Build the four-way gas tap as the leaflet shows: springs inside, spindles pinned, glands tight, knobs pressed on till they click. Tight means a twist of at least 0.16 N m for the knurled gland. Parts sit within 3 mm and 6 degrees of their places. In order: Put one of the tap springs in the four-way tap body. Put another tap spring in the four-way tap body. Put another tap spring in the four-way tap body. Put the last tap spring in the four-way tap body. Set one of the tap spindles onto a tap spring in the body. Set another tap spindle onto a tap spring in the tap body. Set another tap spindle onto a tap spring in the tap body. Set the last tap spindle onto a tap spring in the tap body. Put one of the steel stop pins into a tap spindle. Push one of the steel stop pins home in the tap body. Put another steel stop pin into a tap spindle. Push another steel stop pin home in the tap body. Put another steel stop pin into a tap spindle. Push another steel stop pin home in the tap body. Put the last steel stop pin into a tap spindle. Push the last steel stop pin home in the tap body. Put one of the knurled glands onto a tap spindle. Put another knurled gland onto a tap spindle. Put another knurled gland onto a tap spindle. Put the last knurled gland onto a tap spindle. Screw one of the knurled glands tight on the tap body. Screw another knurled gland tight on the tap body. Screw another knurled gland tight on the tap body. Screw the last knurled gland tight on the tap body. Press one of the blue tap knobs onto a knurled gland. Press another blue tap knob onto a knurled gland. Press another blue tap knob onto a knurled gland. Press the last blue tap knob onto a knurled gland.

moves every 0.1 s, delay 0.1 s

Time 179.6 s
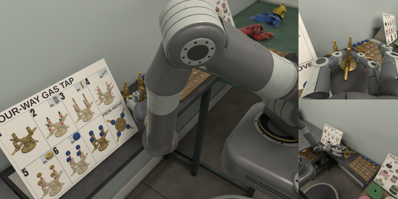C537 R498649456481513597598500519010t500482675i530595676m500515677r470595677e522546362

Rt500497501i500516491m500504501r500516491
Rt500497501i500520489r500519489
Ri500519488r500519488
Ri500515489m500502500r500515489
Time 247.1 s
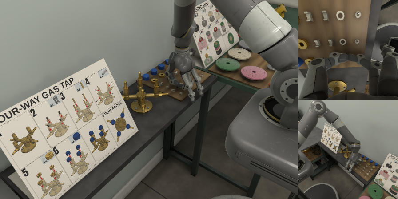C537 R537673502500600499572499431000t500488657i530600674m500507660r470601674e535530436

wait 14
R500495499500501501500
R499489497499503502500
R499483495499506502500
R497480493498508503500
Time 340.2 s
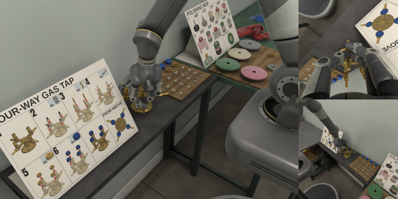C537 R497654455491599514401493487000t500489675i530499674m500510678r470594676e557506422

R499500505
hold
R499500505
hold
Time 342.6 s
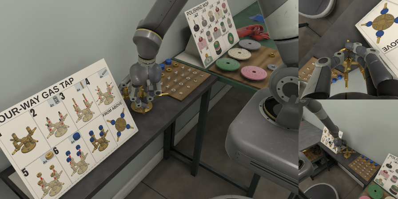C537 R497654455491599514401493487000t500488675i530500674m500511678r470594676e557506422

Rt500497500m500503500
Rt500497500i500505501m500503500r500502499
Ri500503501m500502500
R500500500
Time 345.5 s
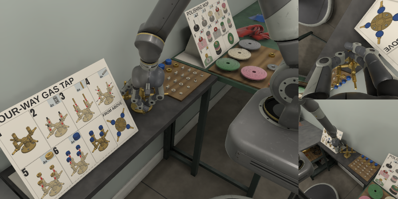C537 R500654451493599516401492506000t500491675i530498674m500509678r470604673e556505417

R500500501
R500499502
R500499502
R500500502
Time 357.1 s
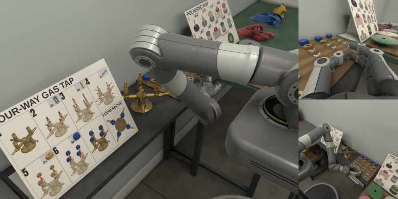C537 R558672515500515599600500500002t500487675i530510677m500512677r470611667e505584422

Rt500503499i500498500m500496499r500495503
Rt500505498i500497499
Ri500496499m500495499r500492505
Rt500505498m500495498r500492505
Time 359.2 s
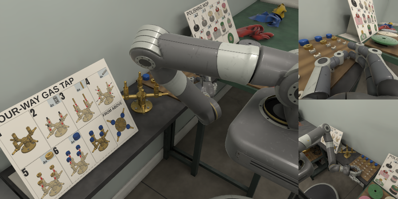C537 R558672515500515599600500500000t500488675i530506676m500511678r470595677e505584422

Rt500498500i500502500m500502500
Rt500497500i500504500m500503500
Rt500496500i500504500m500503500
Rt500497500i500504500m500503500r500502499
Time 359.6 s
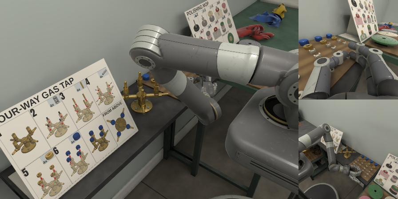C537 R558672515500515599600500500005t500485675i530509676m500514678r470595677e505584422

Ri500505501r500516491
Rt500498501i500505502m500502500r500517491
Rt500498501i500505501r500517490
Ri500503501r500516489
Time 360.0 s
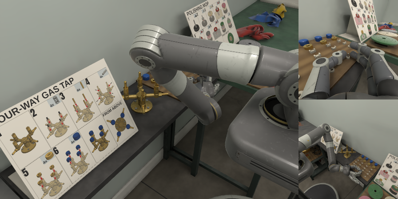C537 R558672515500515599600500500010t500483675i530514678m500516678r470611668e505584422

Rr500513490
Rr500510492
Ri500501500
hold
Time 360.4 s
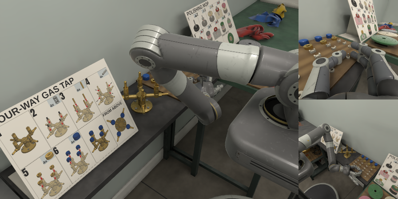C537 R558672515500515599600500500011t500482676i530516678m500516678r470624658e505584422

Rr500501499
Rt500499500
hold
Rr500502498
Rr500502498
hold
R500500501
Rr500503497
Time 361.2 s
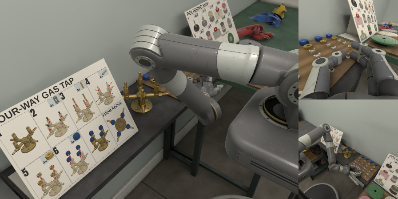C537 R558672515500515599600500500012t500481676i530516678m500516678r470623659e505584422

R501500501
R501499501e502497505
R500499501
hold
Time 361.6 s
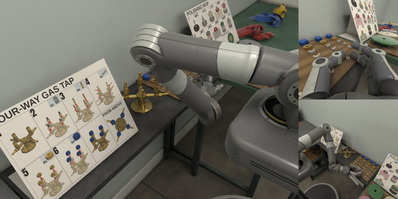C537 R558672516500515599600500500012t500481676i530517678m500516678r470623659e505583423

hold
hold
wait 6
R501501500t500504500i500497500m500496500r500502498
Rt500505500i500496500m500495500
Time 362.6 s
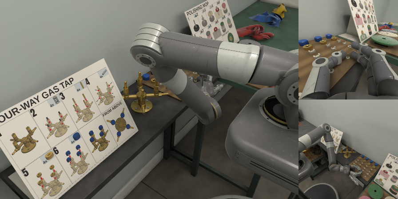C537 R558672516500515599600500500011t500482676i530516678m500516678r470622659e505583423

Ri500496500
Rt500505500i500496500m500495500
Rt500505500i500496500m500495500
Rt500499500i500496500m500495500
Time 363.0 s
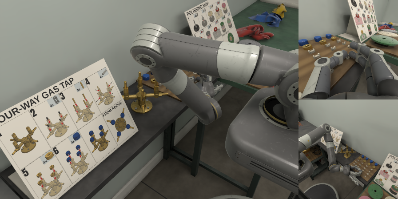C537 R558673516500515599600500500001t500486676i530511678m500511678r470622660e505583423

Rt500499500i500495500m500500499
Rt500503499i500499500m500497499
Rt500507498i500499499m500496498r500500499
Rt500510497i500498498m500494498r500496503
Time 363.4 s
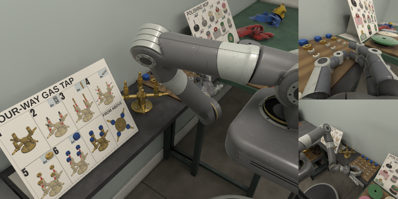C537 R558673516500515599600500500001t500487676i530508678m500511678r470621660e505583423

Rt500508497m500493497r500493506
Ri500498499r500493505
Rm500492497r500495503
Rr500496503
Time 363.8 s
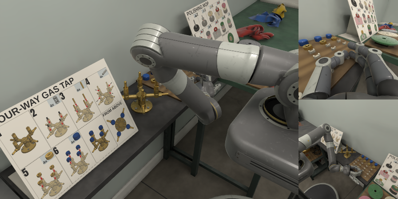C537 R558673516500515599600500500000t500488676i530506676m500511678r470611668e505583423

Rr500493504
hold
Rr500496502
Rr500495502
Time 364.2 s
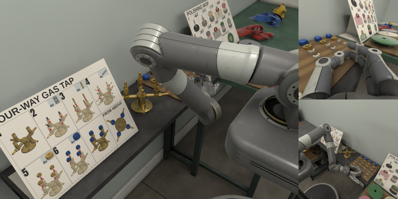C537 R558673516500515599600500500000t500488676i530506676m500511678r470604672e505583423

Rr500495503
R500499500r500494503
Rr500494503
R500498500r500497501
R500497500r500497501
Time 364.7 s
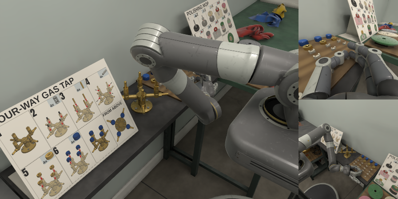C537 R558672516500515599600500500000t500488676i530506676m500511678r470597676e505583423

hold
hold
hold
hold
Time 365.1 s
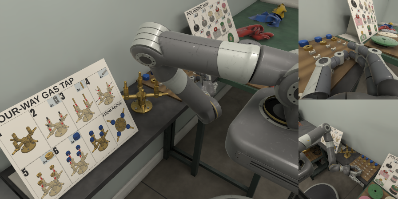C537 R558672516500515599600500500000t500488676i530506676m500511678r470595676e505582423

hold
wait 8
R501498500
R501495500500501500500
R499492500499502500500
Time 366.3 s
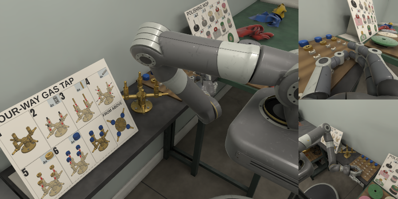C537 R558671516500515599600500500000t500488676i530506676m500511679r470595676e505581423

R498488500497504501500
R497482499494506502500e506455496
R495477498491508502500
R493477496489508502500
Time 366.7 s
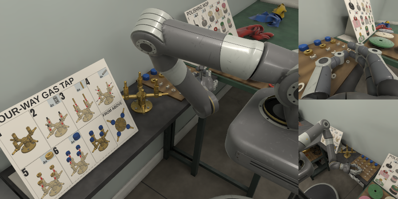C537 R557665515507521597600502492000t500488676i530506676m500511679r470595676e509563422

R491479496487507503500
R489480495487505504500
R487481494487503504500
R484482494486501503500
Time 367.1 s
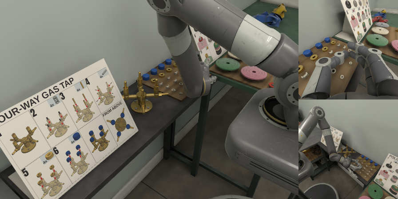C537 R553656513514540591598504483000t500488676i530506676m500511679r470595676e522535419

R482483494486499503500
R480486493487497503500
R480488493488495503500
R481491494489494502500
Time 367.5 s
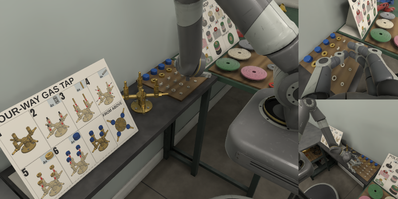C537 R545649509510558581599505484000t500488676i530506676m500511679r470595676e537517415

R483494495491494500500
R487496496494495500500
R491498497496496500500
R496499498
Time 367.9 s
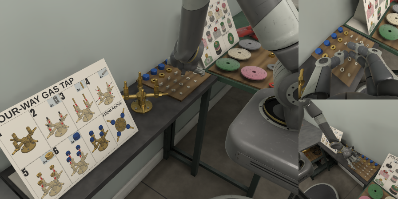C537 R538647507503567574600504492000t500489676i530506676m500511679r470595676e543512413

hold
hold
hold
hold
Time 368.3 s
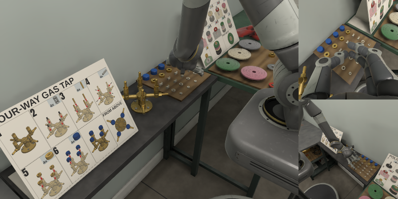C537 R537647507502568574600504493000t500489676i530506676m500511679r470595676e543512413

hold
R500500501499500500500
R500500501499501500500
R500500501
R499500501500501500500
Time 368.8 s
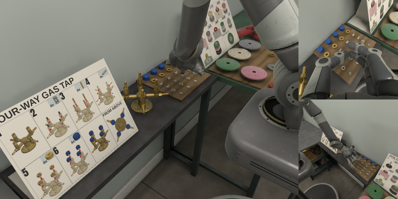C537 R537647507503568573600504492000t500489676i530506676m500511679r470595676e543512413

R499499502499502500500e498500501
R499499503499503500500
R498500503499503500500
R498501502498502500500e500501501
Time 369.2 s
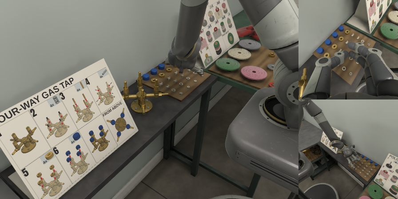C537 R537647508505569572599504489000t500489676i530506676m500511679r470595676e541512412

R498500502498502500500
R499499503499503500500e500501501
R498500503499503500500
R498500503498504500500e499501501
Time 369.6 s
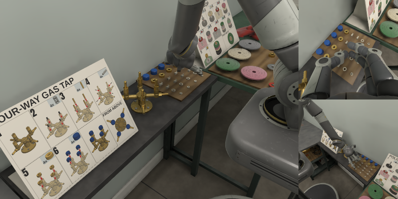C537 R536647509508571570599504485000t500489676i530506676m500511679r470595676e541512413

R499500503498504500500
R499500503498504500500
R498500503498504500500e500501502
R498500503498504501500
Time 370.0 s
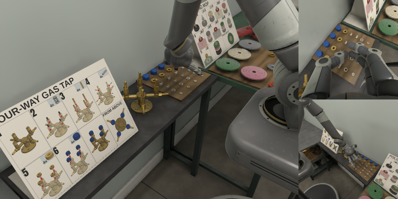C537 R535647510512573567598503478000t500489676i530506676m500511679r470595676e541513413

R499500504498504501500
R498500503498505500500e501500506
R497500503498506500500
R498501504497507501500t500505498m500491496r500499500
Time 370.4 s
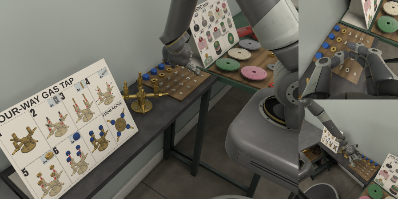C537 R534647512517575564596504471000t500489676i530506676m500511679r470595676e541513416

R498501505496508501500e510500516
R498500505496509501500e513499519
R498500505496510502500e512500520
R498501504496511502500e511502521
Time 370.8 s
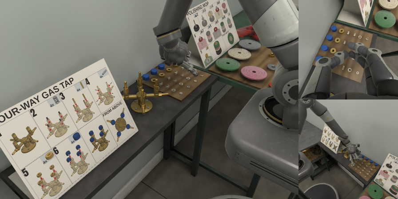C537 R534647513523579557591503459000t500489676i530506676m500511678r470594676e546513424

R498502504495512502500
R498502504494515503500e511505523
R497502504494518504500e512507526
R497502503494519505500e511508525
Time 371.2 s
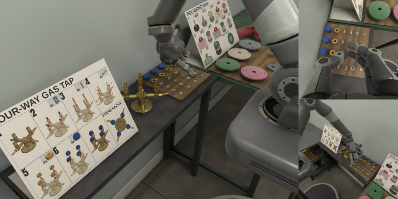C537 R533648515531584545580503440000t500489676i530506676m500511678r470594676e550516434

R497503501494520505500e512509525
R497502499494521506500e513510525
R497503498494522507500e515510524
R496502497495522507500e516509523
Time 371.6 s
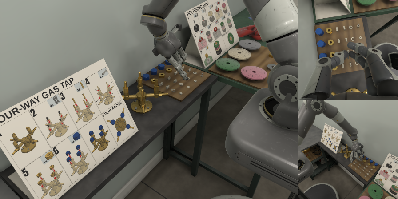C537 R531650514535590526556502417000t500489676i530506676m500511678r470594676e556520444

R495502495496521507500e517509521
R494502494497521507500e518508519
R493501492497522508500e519507518
R490499491497523509500e520505516
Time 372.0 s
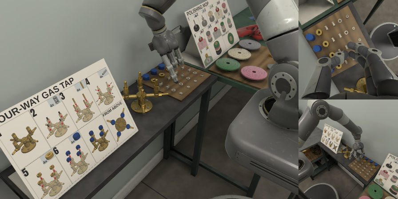C537 R528651511531594510525502403000t500489676i530506676m500511678r470594676e564523453

R489498490498523509500e520504513
R487497489499522508500e519502510
R486496488500520508500e517500507
R486494489500517507500e515497503
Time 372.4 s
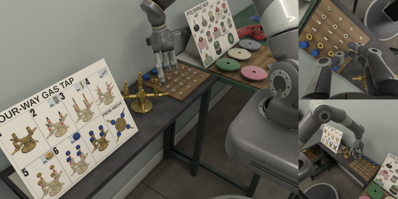C537 R523649507520598499490501401000t500489676i530506676m500511678r470594676e572524457

R486492490500515506500e512497501
R486491491501514506500
R486491490501513506500e509494497
R486490490501511505500
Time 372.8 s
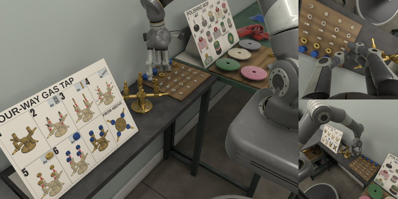C537 R516646502510599497467500406000t500489676i530506676m500511678r470594676e576522457

R487489493501510504500e506495496
R486489493501509504500
R488489493501508504500
R490489494502506503500e503494495
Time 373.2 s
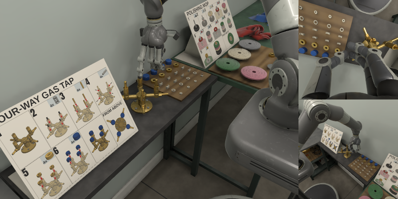C537 R510641498503600498453499412000t500489676i530506676m500511678r470594676e577519454

R491490495501505502500
R492492496500505502500
R493494498501503502500
R496495498501502501500
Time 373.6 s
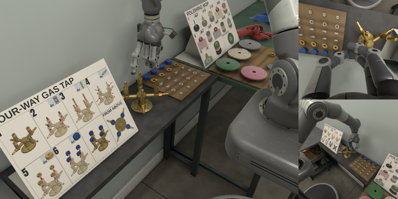C537 R506637497500600499446499416000t500489676i530506676m500511678r470594676e578517452

R498497499
hold
hold
hold
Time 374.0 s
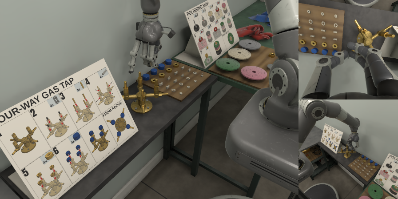C537 R505636496499600500445499417000t500489676i530506676m500511678r470594676e578517452

R504499503501497500500
R507499506502493500500
R510499510503489500500
R513500513504487500500
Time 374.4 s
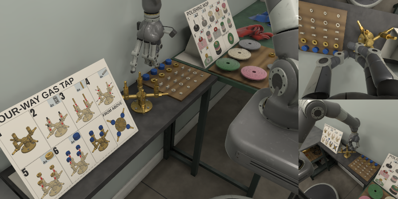C537 R507636498499600502451501413000t500489676i530506676m500511678r470594676e579516452

R514500514505486500500
R514499514505485500500
R514499514504485500500
R515499514505486499500
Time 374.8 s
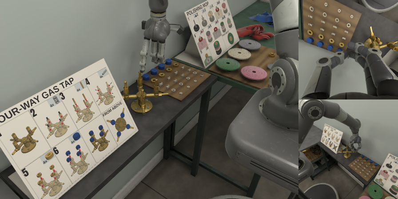C537 R513636505498600509472508404000t500489676i530506676m500511678r470594676e584515451

R515499515505486499500
R514498514505485500500e515499501
R514499514504486500500
R515499515504486500500
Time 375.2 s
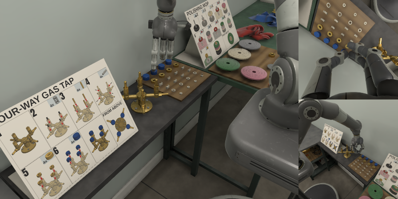C537 R520635511496599515494515401000t500489676i530506676m500511678r470594676e590514451

R514500515505485500500
R515501515505486500500
R514505516505486500500
R512510517504486500500
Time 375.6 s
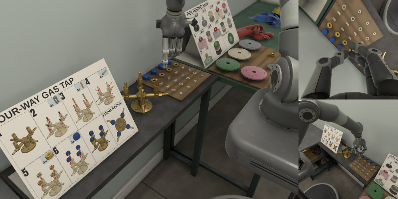C537 R526635518492597521516522404000t500489676i530506676m500511678r470594676e596515452

R510512516504488499500
R508511514504490499500
R505509510502493500500
R504506508502495500500
